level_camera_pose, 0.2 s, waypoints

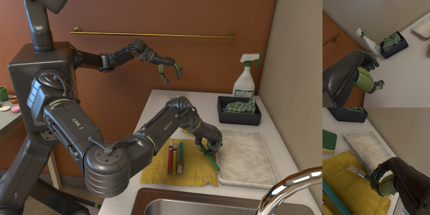R 161 519 673, 6 100 1, 96 -6 26, 9, tips 16 36 123, 24 59 125, 6 59 124, -10 43 56, -22 42 52. L 58 416 1111, 35 94 0, -94 35 1, 41, tips 15 -19 124, 21 -75 125, 4 -75 125, -13 -76 122, -28 -77 109. Base. Camera 1483, 0 46 89, 100 0 0
R540630418506600501596494526009t500500500i500500500m500500500r500500500l500500500 L514604528535594500406535501041t500500500i500500500m500500500r500500500l500500500 B500500500

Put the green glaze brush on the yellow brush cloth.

R536630419505600501598495517000t500505499i500497499m500497499l501499501
